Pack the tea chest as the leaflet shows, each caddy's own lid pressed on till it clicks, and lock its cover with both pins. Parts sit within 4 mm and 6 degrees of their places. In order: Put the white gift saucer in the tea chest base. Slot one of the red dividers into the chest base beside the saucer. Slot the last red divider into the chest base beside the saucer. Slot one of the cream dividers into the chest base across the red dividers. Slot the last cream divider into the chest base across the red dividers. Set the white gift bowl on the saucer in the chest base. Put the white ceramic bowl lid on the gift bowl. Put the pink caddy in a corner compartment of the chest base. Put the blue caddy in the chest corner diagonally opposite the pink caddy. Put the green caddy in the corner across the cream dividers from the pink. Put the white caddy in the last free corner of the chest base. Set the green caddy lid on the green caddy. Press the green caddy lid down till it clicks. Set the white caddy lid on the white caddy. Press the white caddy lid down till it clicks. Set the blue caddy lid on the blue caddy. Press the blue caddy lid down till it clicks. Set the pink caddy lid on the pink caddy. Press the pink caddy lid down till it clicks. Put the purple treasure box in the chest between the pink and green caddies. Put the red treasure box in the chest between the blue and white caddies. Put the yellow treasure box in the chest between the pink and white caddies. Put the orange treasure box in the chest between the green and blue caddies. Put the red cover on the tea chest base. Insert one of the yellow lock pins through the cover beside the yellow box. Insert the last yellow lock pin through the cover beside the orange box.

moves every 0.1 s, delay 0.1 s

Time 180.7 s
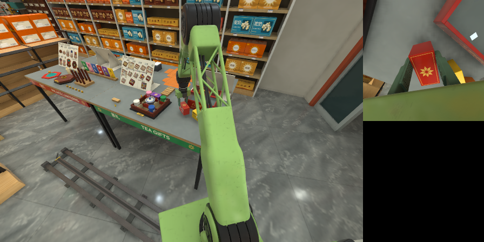C543 R502663475500600500590500543051e517517396 E484543

R458481503500490500500
R449492504500490500500
R449492504500491500500
R449492504500491500500
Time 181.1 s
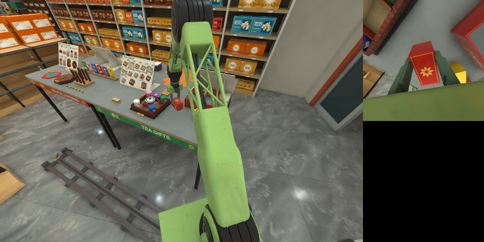C543 R480657477500600500582500557051e506517393 E484543

R449492504500490500500
R449492503500490500500
R449493503500490500500
R449493503500491501500
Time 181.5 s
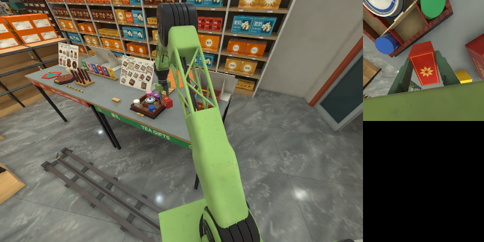C543 R461654478500600500574499567051e493520392 E484543

R449492504500491501500
R449492504500490500500
R449493503500490500500
R450493503500491500500
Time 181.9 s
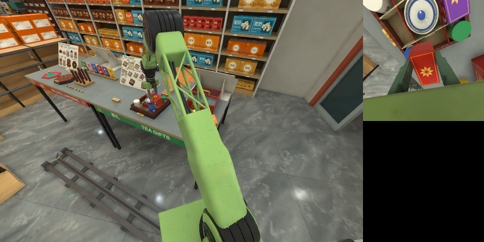C543 R439651479500600500564500577051e481525392 E484543

R450493504500491500500
R451497504500490501500
R457505503500490501500
R474519502500493500500
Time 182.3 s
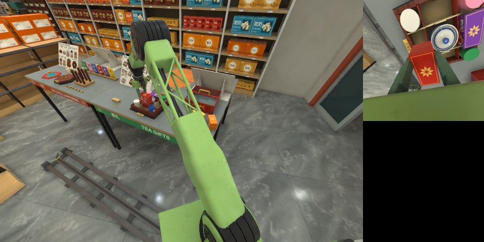C543 R418650481500600500552500585051e470533392 E484543

R491530501500496500500
R499527501
R501517500
R500507499
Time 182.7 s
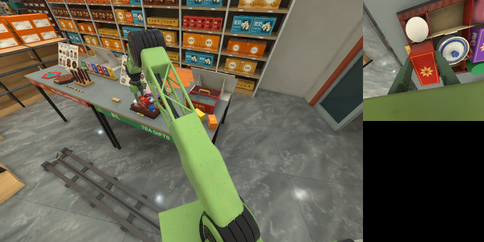C543 R416661481500600500549500587051e467539395 E484543

hold
hold
hold
hold
hold
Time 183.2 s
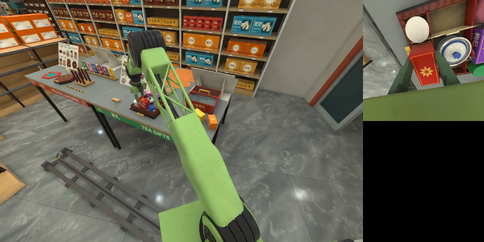C543 R416661481500600500549500587051e467539395 E484543

hold
R500501501
R500503501500500499500
R500505501500500498500
R500505501
R500505501
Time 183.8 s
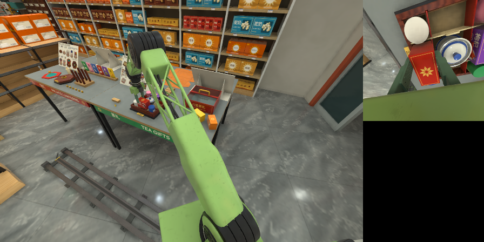C543 R416663481501600500549499587051e466540396 E484543

R501505500
R500505500
R500505500
R500506500
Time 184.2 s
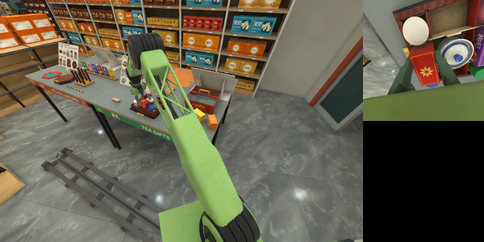C543 R416665481501600500549499587051e466542397 E484543

R500505500
R500505500
R500505500
R500505500
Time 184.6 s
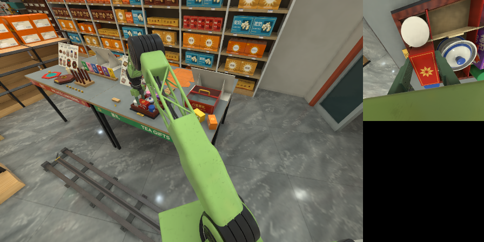C543 R416668481501600500549499587051e465543397 E484543

R500505500
R500505500
R500505500
R500505500
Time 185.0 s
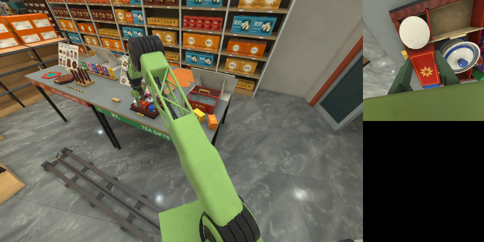C543 R416670482501600500549499587051e465544398 E484543

R501504499
R501504500
R500503500
R499503500
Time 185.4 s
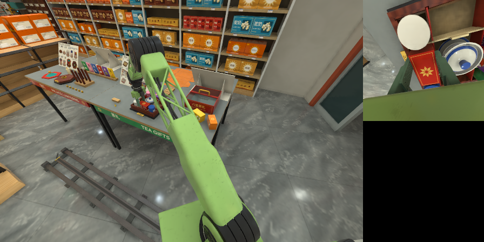C543 R416672481501600500549499587051e465545398 E484543

hold
R500500500
hold
hold
R500501500500500500505
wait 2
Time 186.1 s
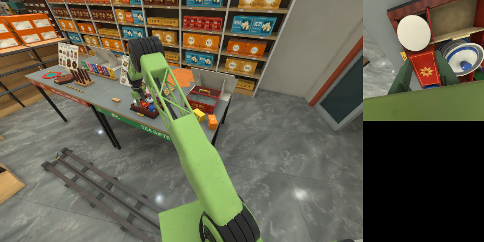C543 R416672481501600500549500587054e464545399 E484543

R500500500
hold
hold
hold
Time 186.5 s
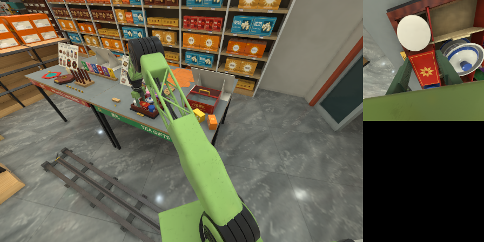C543 R416672481501600500549499587056e464545399 E484543

hold
hold
R500499500
R500491500
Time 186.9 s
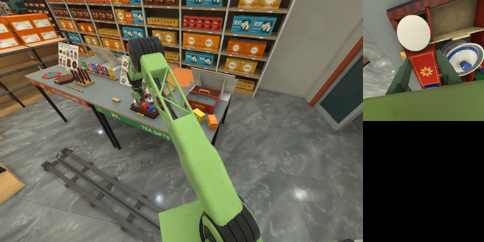C543 R416672481501600500549499587056e465545399 E484543

R501481500500500500512
R505467499500502500500
R513460497500504500500
R530471494500504500500
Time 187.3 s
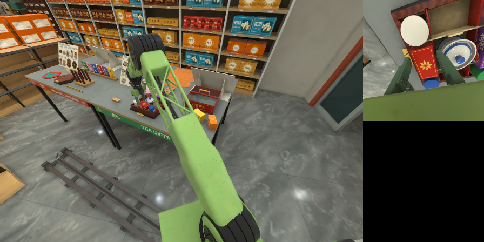C543 R418662481501600500551499586068e468538395 E484543

R546489491500504500500
R554500490500505500500
R554499489500505500500
R554499489500504500500
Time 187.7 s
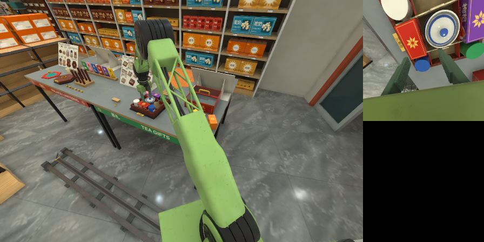C543 R437657477501600500557499582068e480526392 E484543

R554500489500504500500
R554499489500505500500
R554500490499505499500
R555500490499505499500
